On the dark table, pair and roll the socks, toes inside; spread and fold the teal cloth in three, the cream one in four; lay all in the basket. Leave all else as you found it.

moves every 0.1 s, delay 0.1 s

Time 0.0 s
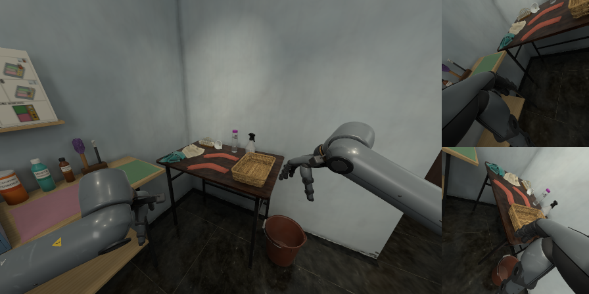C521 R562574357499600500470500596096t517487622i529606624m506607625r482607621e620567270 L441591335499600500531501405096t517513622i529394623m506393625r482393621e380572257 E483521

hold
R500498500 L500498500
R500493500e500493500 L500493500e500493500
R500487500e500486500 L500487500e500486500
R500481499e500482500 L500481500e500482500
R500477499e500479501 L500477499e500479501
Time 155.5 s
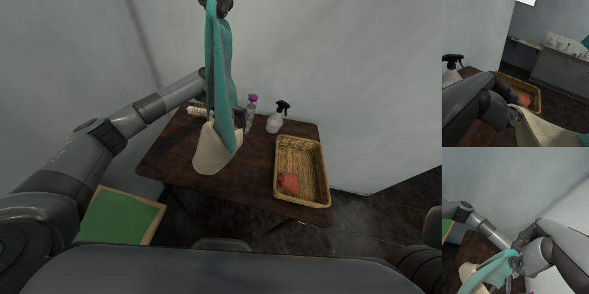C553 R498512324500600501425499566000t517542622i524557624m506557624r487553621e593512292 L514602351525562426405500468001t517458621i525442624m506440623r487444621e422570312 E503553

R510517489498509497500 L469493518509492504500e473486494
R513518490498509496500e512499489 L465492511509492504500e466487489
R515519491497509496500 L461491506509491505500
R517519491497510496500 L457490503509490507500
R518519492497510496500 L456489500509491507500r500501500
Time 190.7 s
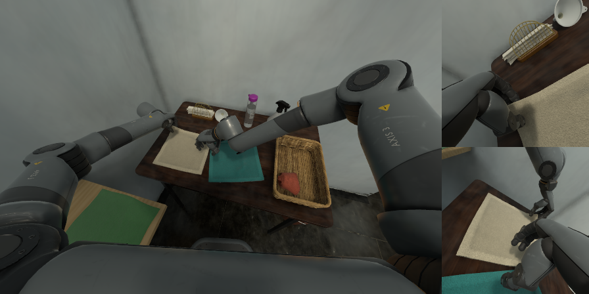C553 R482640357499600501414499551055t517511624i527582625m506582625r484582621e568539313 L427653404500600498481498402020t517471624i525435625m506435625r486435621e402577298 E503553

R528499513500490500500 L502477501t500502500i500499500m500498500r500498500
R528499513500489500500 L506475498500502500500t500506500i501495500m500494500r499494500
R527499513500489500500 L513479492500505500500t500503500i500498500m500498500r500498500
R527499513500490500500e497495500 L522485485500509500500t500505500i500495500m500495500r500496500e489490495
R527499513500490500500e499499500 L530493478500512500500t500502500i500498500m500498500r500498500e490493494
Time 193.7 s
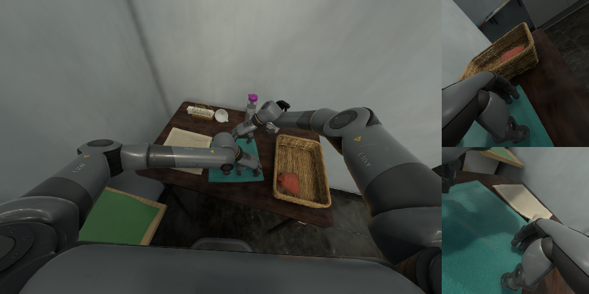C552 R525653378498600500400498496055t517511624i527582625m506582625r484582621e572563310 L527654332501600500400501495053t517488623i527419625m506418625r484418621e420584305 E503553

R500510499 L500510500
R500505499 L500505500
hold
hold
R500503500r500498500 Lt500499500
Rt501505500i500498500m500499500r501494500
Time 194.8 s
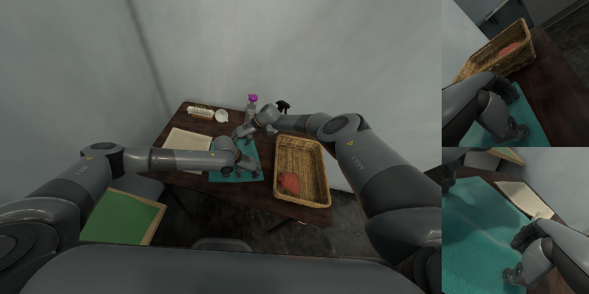C552 R525655379498600500400498495041t517520623i526576624m506579624r485576621e571566310 L527656332501600500400501495051t517487623i527420625m506419625r484420621e421585305 E503553

R497502499t501507499i500495500m500495500r500496500 L497501500t501486498i499508499m500504499r500505500
R497502499t501507499i500495500m500496500r500496500 L497500500500500499500t501488498i499508499m500505499r500504500
R497503499t500508499i500494500m500495500r500496500 L497500500t500490498i499507499m500506499r500505500
R498503499t500506499i500495499r500496500 L497501501t500493499i500505500m500505500r500505500
R498502499t500506499i500494499m500495500r500496500 L497501501i500504500m500505500r500504500
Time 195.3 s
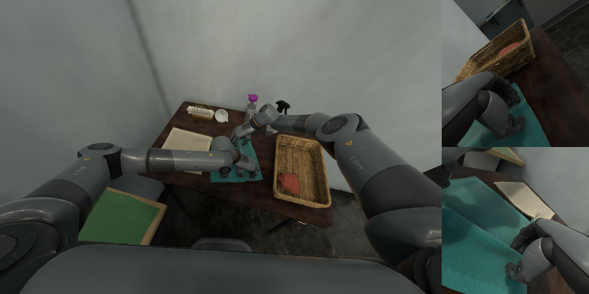C552 R523655378498600500400498495024t517530622i526569624m506571624r485569621e571566310 L525656332502600500400502495026t518471621i526430624m506426624r485428621e419585304 E503553

R498503499t500505499r500496500 L497500500t500496500i500504500m500504500r500504500
R497502500t500505500i500496500m500496500 L497500500t500496500i500505500m500504500r500504500
R498502500t500504500i500496500m500497500r500497500 L497500500t500496500m500504500r500504500
R498502499500500501500t500504500i500496500m500497500r500497500 L498501500t500496499i500504499m500504500r500504500
R498502499t500504499i500496499m500497500r500496500 L498501500t500496499i500504499m500504500r500504500
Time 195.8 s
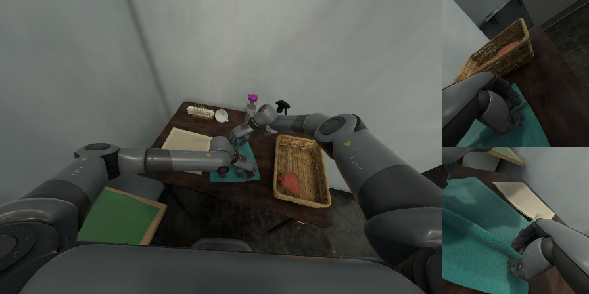C552 R522655378497600500400497495012t517536621i525562623m506565623r486564621e570566310 L524656332502600500400502495013t518464621i525436624m506433624r486434621e418585304 E503553

R497503500t501504499i500496499m500497500 L497500500t500496499i500504499r500504500
R497503499t501504499m500497500r500497500 L497500500500500499500m500503500
R497502499i500497500 L497501500t500497500i500502500r500502500
R497502499t501505499m500498500r500498500 L497501500i500502500m500502500r500502500
R497503499i500497500r500498500 L497500501t500498500i500503500m500502500r500502500
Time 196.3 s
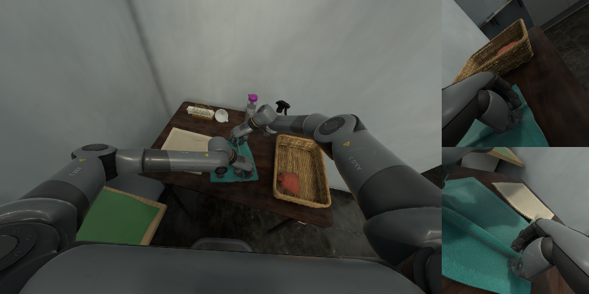C552 R520656378497600501400497496006t518538621i525559623m506561623r486559621e570566310 L522657332503600500400503495004t518460620i525440623m506437624r486439621e416585303 E503553

R497503499m500498500 L497500501t500497500m500503500r500503500
R497503499t500506498i500497499r500498500 L498500500t500497499i500503499
R497503499i500497499m500498500 Lt500496499i500504499m500503499r500503500
L499500500
R498502499
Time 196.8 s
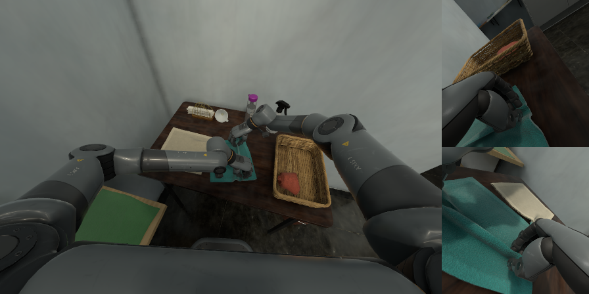C552 R519656378497600501400497496004t517538621i525558623m506559623r487557621e569566311 L521657332503600500400503495001t517459621i525442623m506440624r487443621e415584303 E503553

R498500499t501507498i500497499 L499498501t501496499m500502500
R497497499 L498495501i500504499
R496491499i500496499 L496489500r500501500
R496486500r500499500 L495485500t500495498i500505499m500502499
R496485500 L496486500r500501500
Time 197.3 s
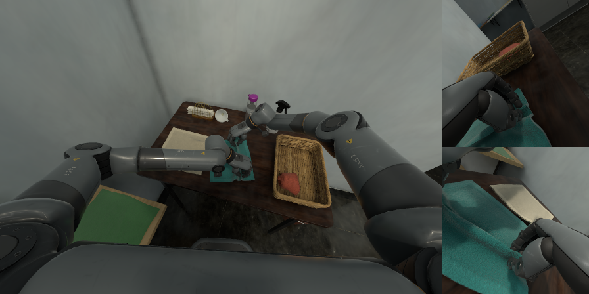C553 R518653378497600500400497495004t517539621i525558623m506559624r487556621e570564311 L520653332503600500400503495001t518459621i525442624m506441624r487444621e414583303 E503553

R496488499m500498499 L497489499
R498493500 L498493499m500502500r500501500
hold
Rm500498500
Lt501494498i500505498
R499499500
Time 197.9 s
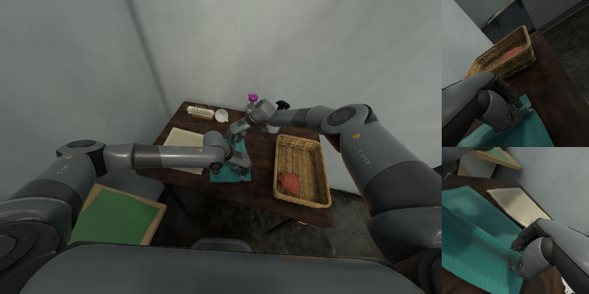C552 R517649378497600500400497495004t517539621i525558623m506559624r487556621e571560311 L519649331503600500400503495000t517459621i524442624m506442624r487445621e411580303 E503553

R497497500t501507498 L497498500m500502499
R493494500500500498500 L493494499500500499500
R487489500500500496500 L487489499
R481485500500500495500i500495499m500498499r500499500 L481485498500500498500
R476484500500500494500 L476485498500500497500
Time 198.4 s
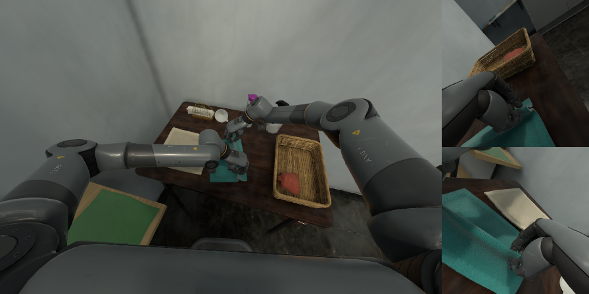C553 R512645378501600500400501496004t517539622i525558624m506559624r487555621e569557312 L514646331504600500400504495000t517459621i524442624m506442624r487445621e408579302 E503553

R473487499500500493500 L473489498500501497500
R471494500501500493500t501508498 L472494498500501496500e476485487
R471500500501500494500m500498499 L473500498500500495500e477487485
R474506499500500495500i500495498e475510501 L474507499500500495500
R477511499500500495500i500494498m500497499r500499500e476518499 L476512499500500495500
